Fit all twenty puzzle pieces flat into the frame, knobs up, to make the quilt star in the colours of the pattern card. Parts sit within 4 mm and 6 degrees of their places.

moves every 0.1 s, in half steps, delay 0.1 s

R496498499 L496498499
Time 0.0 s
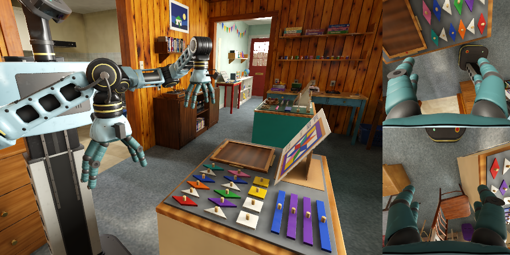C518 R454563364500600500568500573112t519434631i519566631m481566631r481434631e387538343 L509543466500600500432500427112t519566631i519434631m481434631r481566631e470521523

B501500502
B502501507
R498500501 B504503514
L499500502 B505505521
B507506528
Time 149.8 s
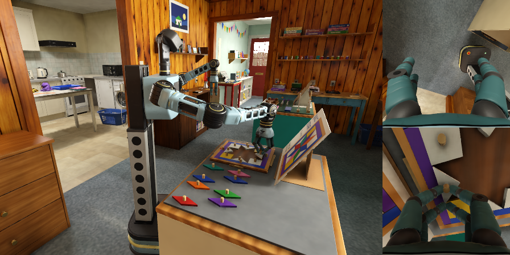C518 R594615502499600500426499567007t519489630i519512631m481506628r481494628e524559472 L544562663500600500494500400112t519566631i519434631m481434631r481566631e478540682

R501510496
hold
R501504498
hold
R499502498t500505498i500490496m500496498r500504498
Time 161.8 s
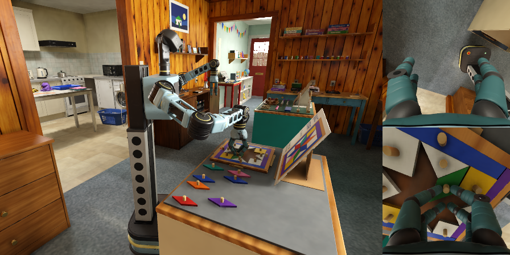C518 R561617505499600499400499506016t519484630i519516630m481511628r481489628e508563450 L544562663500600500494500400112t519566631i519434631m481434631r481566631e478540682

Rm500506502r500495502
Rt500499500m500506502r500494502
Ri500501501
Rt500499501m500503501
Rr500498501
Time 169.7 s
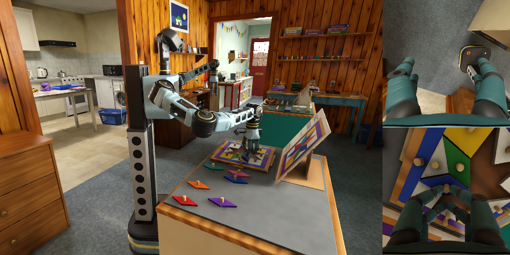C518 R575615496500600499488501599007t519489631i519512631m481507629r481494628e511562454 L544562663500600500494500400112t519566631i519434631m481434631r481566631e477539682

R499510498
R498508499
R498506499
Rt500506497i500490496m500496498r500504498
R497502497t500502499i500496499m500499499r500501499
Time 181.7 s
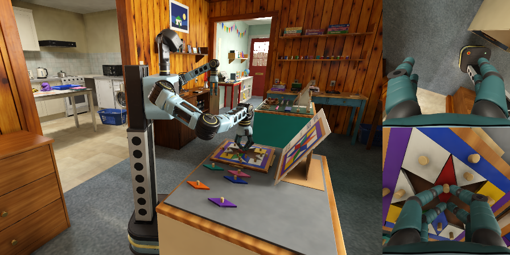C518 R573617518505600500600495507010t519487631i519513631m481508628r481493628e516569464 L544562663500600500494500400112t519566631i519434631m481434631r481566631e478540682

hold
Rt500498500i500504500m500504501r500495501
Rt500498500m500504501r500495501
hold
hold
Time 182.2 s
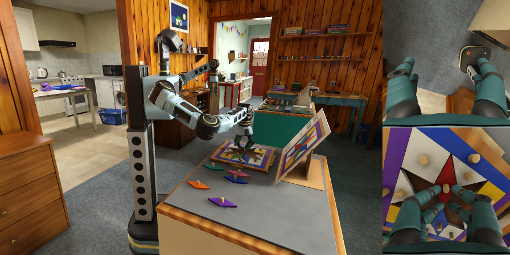C518 R573617518505600500600495507019t519483631i519518631m481514629r481486629e516569464 L544562663500600500494500400112t519566631i519434631m481434631r481566631e478540682

hold
hold
R494476492
R485454481
R466450453499500502500m500502501r500498501
R445464424t500499500m500503501r500497501
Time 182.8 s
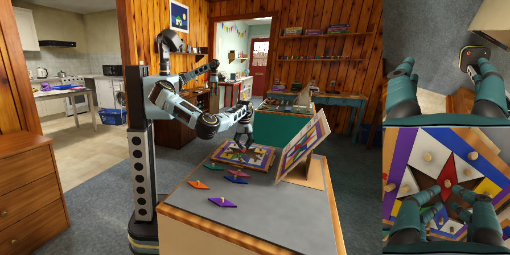C518 R571611515506600500600494507020t519483631i519518631m481514629r481485630e515567460 L544562663500600500494500400112t519566631i519434631m481434631r481566631e478540682

R430480405m500503501r500497501
R424490397499498502500m500503501r500497501
R420496394
R420500394499498504500e407460417
R420500396
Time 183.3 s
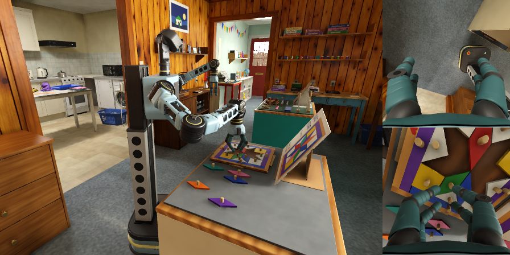C518 R554609493505600500600495508020t519482631i519518631m481518631r481482631e496562440 L544562663500600500494500400112t519566631i519434631m481434631r481566631e478540682

R422500396500498506500
R422500394
R422500394
R420500394499498504500
R420500396
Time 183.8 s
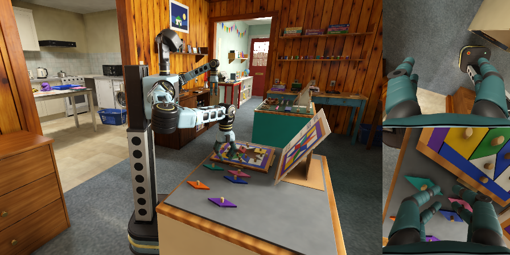C518 R536609469503600500600497509020t519482631i519518631m481518631r481482631e470545428 L544562663500600500494500400112t519566631i519434631m481434631r481566631e478540682

R422500396
R424498397499498502500
R424498397499498504500e415416519
R423500399
R429502407
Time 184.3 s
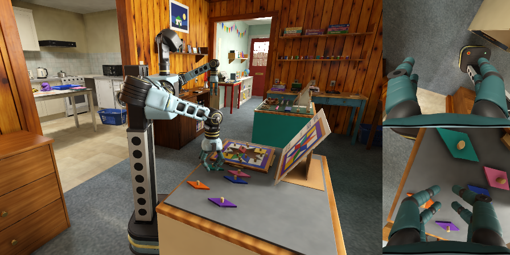C518 R518609446501600500599499511020t519482631i519518631m481518631r481482631e449523431 L544562663500600500494500400112t519566631i519434631m481434631r481566631e478539682

R438504418499500502500
R450506434
R462508452
R477508472499500502500
hold
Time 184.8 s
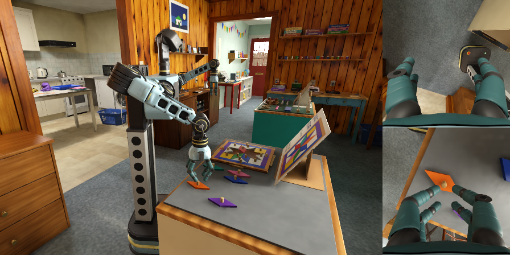C518 R507611432501600500599499511020t519482631i519518631m481518631r481482631e441516435 L544562663500600500494500400112t519566631i519434631m481434631r481566631e478539682

hold
hold
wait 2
R499498502
hold
R499500502
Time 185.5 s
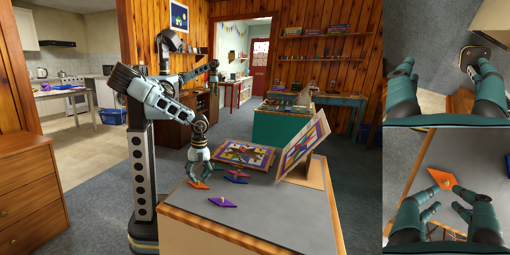C518 R507611432500600500599500511020t519482631i519518631m481518631r481482631e441516435 L544562663500600500494500400112t519566631i519434631m481434631r481566631e478539682

hold
hold
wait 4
R498516499500498500500
R498534499t500504500i500495500m500496500r500505500
R498542499
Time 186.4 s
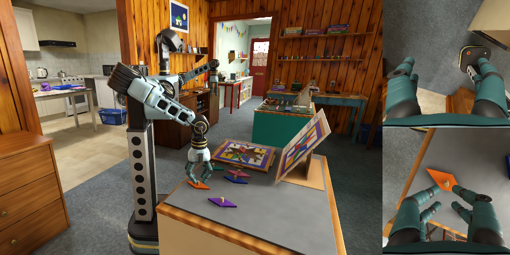C518 R507614432500600500599500512019t519482631i519518631m481518631r481482631e443517434 L544562663500600500494500400112t519566631i519434631m481434631r481566631e478539682

R498536499t500504500i500495500m500496500
R498522499t500504500i500496500m500496500r500504500
Rt500501500i500497499m500498499r500503499
Rt500504498i500492497m500493497r500508497
Rt500507497i500488495m500489496r500511495
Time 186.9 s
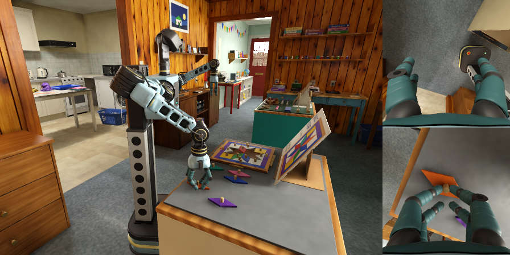C518 R507619432500600500599500512009t519487631i519512631m481512630r481489630e445519433 L544562663500600500494500400112t519566631i519434631m481434631r481566631e478539682

Rt500508497i500488495m500489496r500511496
hold
Ri500488495
R500496500
R501476502
R508454509500502500500
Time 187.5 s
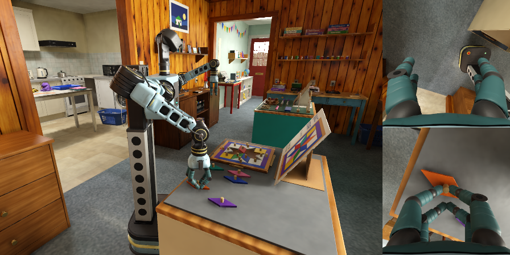C518 R507617432500600500599500512007t519488630i519511630m481507628r481494629e444519433 L544562663500600500494500400112t519566631i519434631m481434631r481566631e478539682

R531442530500506500500
R556444551500510500500
R578462570500512500500
R591480580500514500500
R596494586500514500500
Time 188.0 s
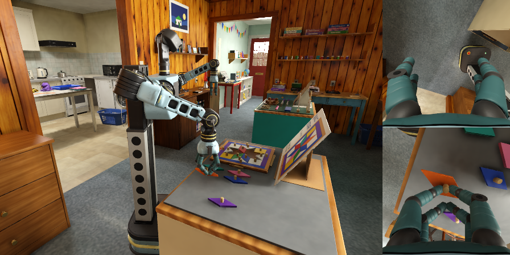C518 R521607444500600500600500505007t519488630i519511630m481507628r481495629e451525430 L544562663500600500494500400112t519566631i519434631m481434631r481566631e478539682

R598498586501514498500
R595498588501514498500
R595498588501516498500
R595498588501516498500
R595500588501516498500e617586542
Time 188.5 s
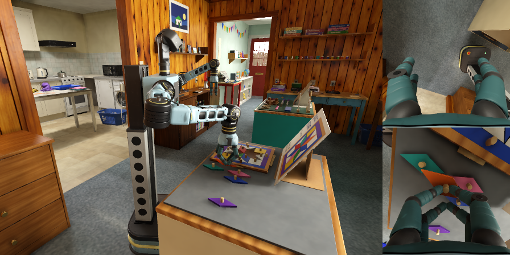C518 R544607463499600500600501493007t519488630i519511630m481507628r481495629e475550429 L544562663500600500494500400112t519566631i519434631m481434631r481566631e478540682

R595500588501514498500
R595498588499514498500
R595498588499514498500
R594500585499514498500
R586502579499512498500
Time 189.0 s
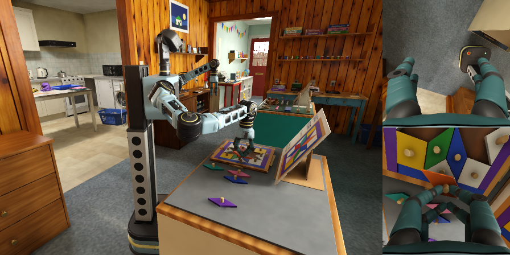C518 R567607483499600500598501481007t519488630i519511630m481507628r481495629e502562444 L544562663500600500494500400112t519566631i519434631m481434631r481566631e478540682

R576504568499512496500
R556512551499508496500
R536518533501506496500
R519516514
hold
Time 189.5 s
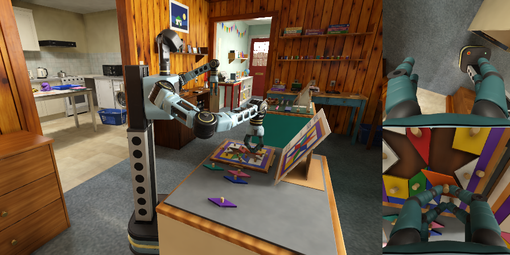C518 R579609494499600500597501474007t519488630i519511630m481507628r481495629e513564456 L544562663500600500494500400112t519566631i519434631m481434631r481566631e478540682

R501502498
hold
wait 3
R497500495
hold
hold
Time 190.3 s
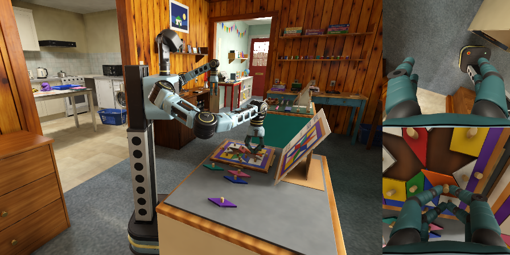C518 R580610493500600500597500474007t519488630i519511630m481507628r481495629e513564456 L544562663500600500494500400112t519566631i519434631m481434631r481566631e478540682

hold
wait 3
R498512499
R500526500
R500528500500498500500
R499522498
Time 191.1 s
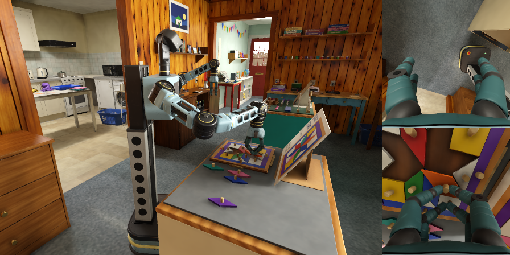C518 R580613493500600500597500474007t519488630i519511630m481507628r481495629e513566457 L544562663500600500494500400112t519566631i519434631m481434631r481566631e478540682

R498516499
R498514499
R498512499
R499508498
R499506498
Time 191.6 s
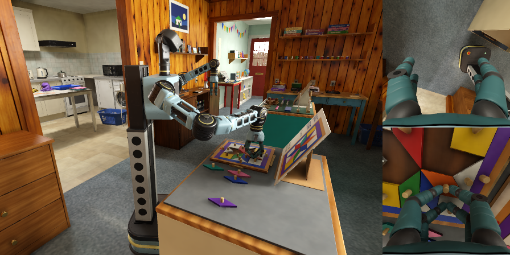C518 R580617494500600500597500475007t519488630i519511630m481507628r481495629e512567457 L544562663500600500494500400112t519566631i519434631m481434631r481566631e478540682

R499504498500498500500t500506498i500491497m500495498r500504498
Rt500502499i500497499m500498499r500501499
Rt500499500i500501500m500501500r500499500
Rt500497500i500503500m500503500r500497500
Rt500495500i500504500m500505500r500496500
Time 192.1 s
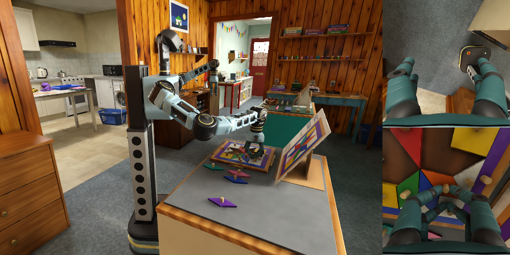C518 R580617493500600500597500476010t519487630i519512631m481508629r481493629e512567457 L544562663500600500494500400112t519566631i519434631m481434631r481566631e478540682

hold
Rt500498500i500504500m500505501r500494501
Rm500505501r500493501
Rt500500501m500505502r500493502
Rt500499501m500504502
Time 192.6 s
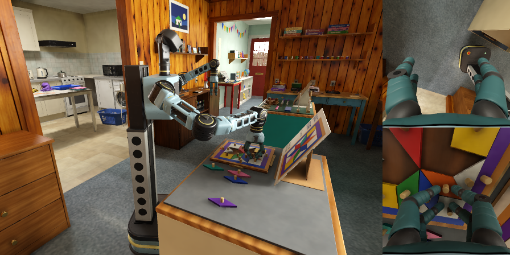C518 R580617493500600500597500476019t519483630i519517631m481514629r481486629e512567457 L544562663500600500494500400112t519566631i519434631m481434631r481566631e478540682

Ri500501500m500503501r500497501
hold
Rm500502500
hold
R499494498r500499500
R494474492
R487454482500498500500
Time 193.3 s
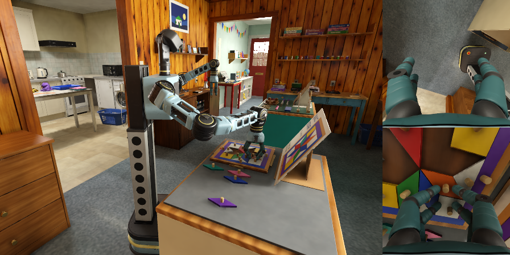C518 R580616493500600500597500476020t519482631i519518631m481519631r481482631e512566457 L544562663500600500494500400112t519566631i519434631m481434631r481566631e478540682

R468454451500496500500
R452466422500492500500
R438482399500490500500
R432492391499490502500e422472423
R432496391499490502500
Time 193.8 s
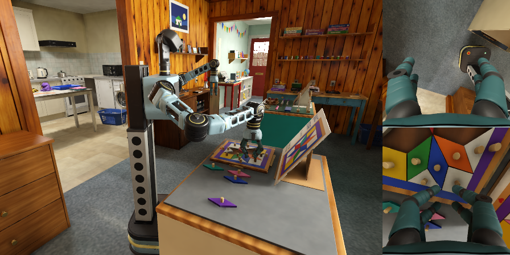C518 R569609476501600500598499482020t519482631i519518631m481519631r481482631e500562443 L544562663500600500494500400112t519566631i519434631m481434631r481566631e478540682

R432500391501488502500
R432500391501488502500
R433500391499490502500
R437502401499490502500
R446504414499492502500
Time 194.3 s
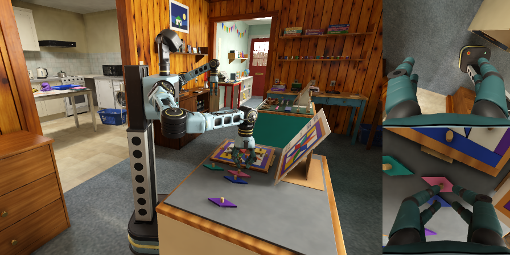C518 R554609452501600500600499490020t519482631i519518631m481519631r481482631e480553431 L544562663500600500494500400112t519566631i519434631m481434631r481566631e478540682

R457506432500494500500
R469508449500496500500
R479508471
hold
hold
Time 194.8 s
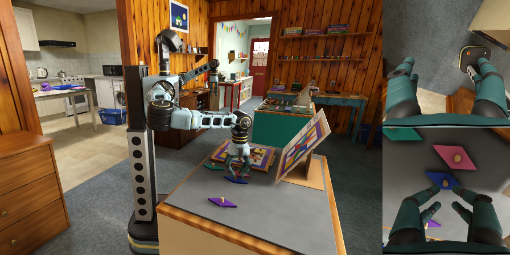C518 R547611442500600501600500494020t519482631i519518631m481519631r481482631e472547428 L544562663500600500494500400112t519566631i519434631m481434631r481566631e478540682

hold
R500498500
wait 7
R498500501
hold
hold
hold
hold
hold
hold
R498518499500498500500
R498534499t500505500i500496500m500496500r500504500
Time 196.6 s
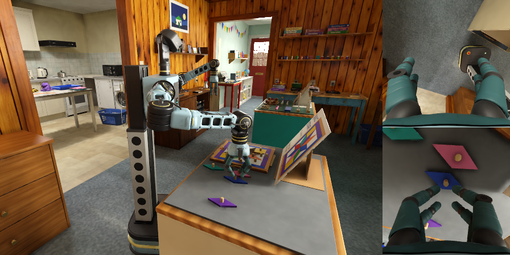C518 R547611442500600500600500494020t519482631i519518631m481519631r481482631e472547428 L544562663500600500494500400112t519566631i519434631m481434631r481566631e478540682

R498542501
R498536499498500499500t500505500i500496500m500496500r500504500
R498522499t500504500i500496500m500496500r500504500
Ri500496500m500496500r500504500
Rt500503499i500496499m500496499r500503499
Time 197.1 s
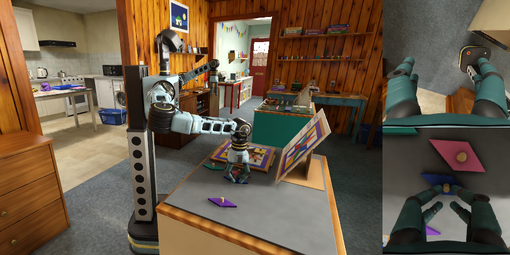C518 R547619442500600500600500494010t519488631i519514631m481514631r481486631e473549429 L544562663500600500494500400112t519566631i519434631m481434631r481566631e478540682

Rt500506497i500492497m500493497r500507497
R498500499t500509496i500488494m500490495r500510495
Rt500508497
R498500499t500508497i500487495m500493498r500507498
R498496501m500495498
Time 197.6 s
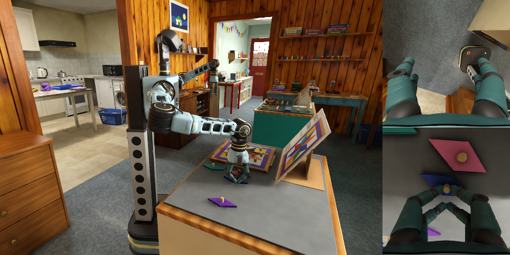C518 R547619442500600500600500494007t519489631i519512630m481506628r481494628e473549429 L544562663500600500494500400112t519566631i519434631m481434631r481566631e478540682

R498478501r500505498
R500458508
R505444535500506500500
R510444565500510500500
R515458594500514500500
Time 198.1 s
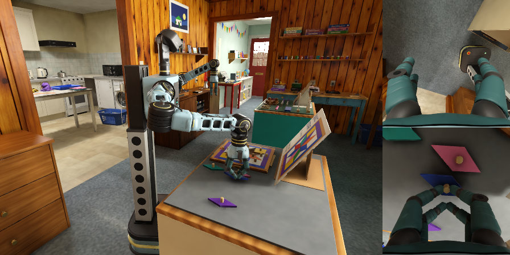C518 R548611446500600499600500492007t519489631i519512631m481506628r481494628e474549429 L544562663500600500494500400112t519566631i519434631m481434631r481566631e478540682

R517474609502514501500
R519488616502516501500
R518496618502516501500e566540531
R518498618500516500500
R518498618501516498500
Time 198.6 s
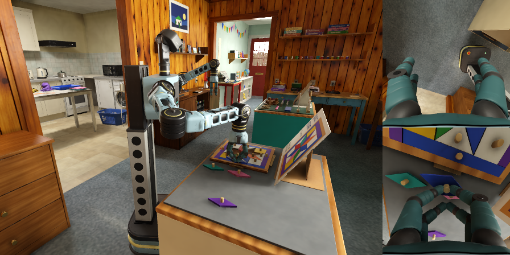C518 R553607471500600500598500480007t519489631i519512631m481506628r481494628e488558435 L544562663500600500494500400112t519566631i519434631m481434631r481566631e478540682

R518500620501518498500
R518500620502518499500
R518500618502516501500
R517500613500516500500
R514500604501514498500
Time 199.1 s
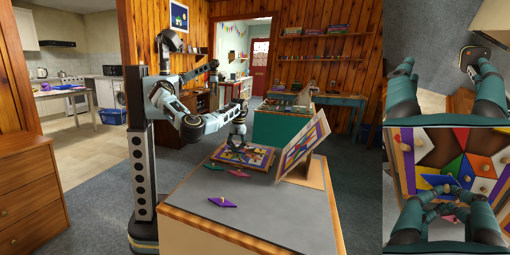C518 R558607498499600500594501467007t519489631i519512631m481506628r481494628e505566449 L544562663500600500494500400112t519566631i519434631m481434631r481566631e478540682

R512504589501512498500
R508510565502508499500
R504516543502506499500e521506529
R502514521
hold
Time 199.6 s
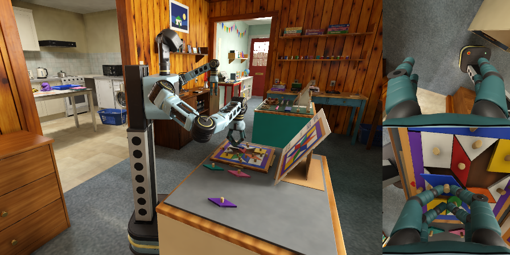C518 R561609515500600500591500460007t519489631i519512631m481506628r481494628e512569458 L544562663500600500494500400112t519566631i519434631m481434631r481566631e478540682

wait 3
R499500498
hold
R499500496
hold
hold
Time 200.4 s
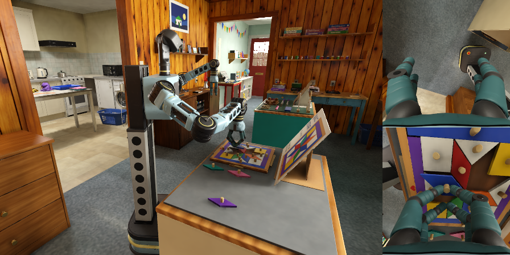C518 R561610515500600500591500459007t519489631i519512631m481506628r481494628e512569458 L544562663500600500494500400112t519566631i519434631m481434631r481566631e478540682

hold
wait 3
R496512499499500498500
R496526499
R496528499
R497522497
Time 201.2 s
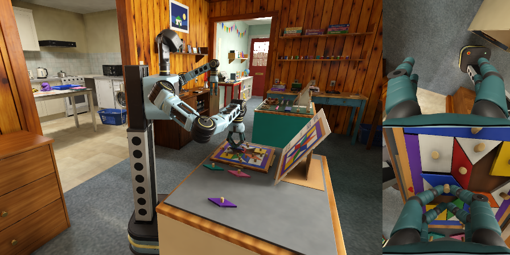C518 R561613515501600499591499459007t519489631i519512631m481506628r481494628e511570458 L544562663500600500494500400112t519566631i519434631m481434631r481566631e478540682

R499516498501500498500
R498514499
R498510499
R498508499
hold
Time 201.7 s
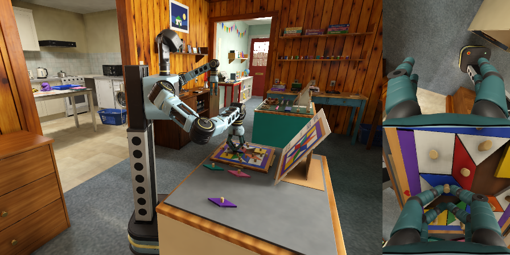C518 R561617515502600500591498459007t519489631i519512631m481506628r481494628e510571458 L544562663500600500494500400112t519566631i519434631m481434631r481566631e478540682

R498502499
R498502499
Rt500505498i500490495m500496498r500504498
Rt500502500i500496499m500499500r500501500
Rt500499500i500501500m500501500r500499500
Rt500497500i500503500m500503500r500497500
